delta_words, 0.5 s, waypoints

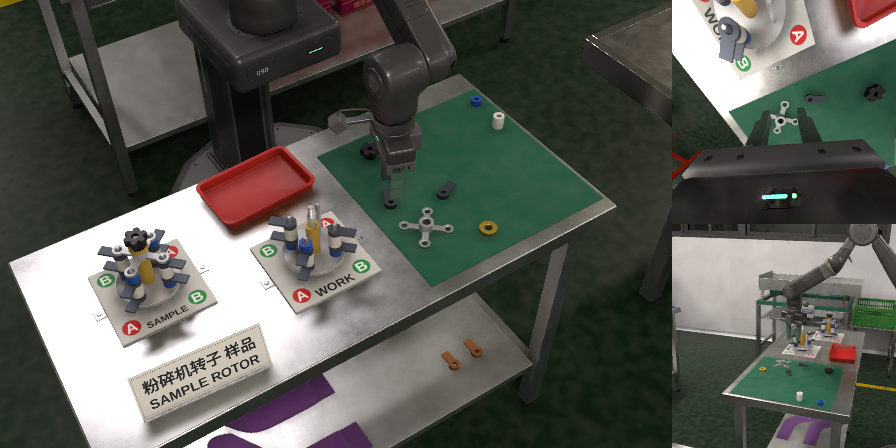R 60 974 997, 0 100 0, -22 -1 98, 37. Base. Camera 1802, -2 73 68, 100 3 0

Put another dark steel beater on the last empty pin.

R right 89 down 55 away 73 ccw 34 B500500500
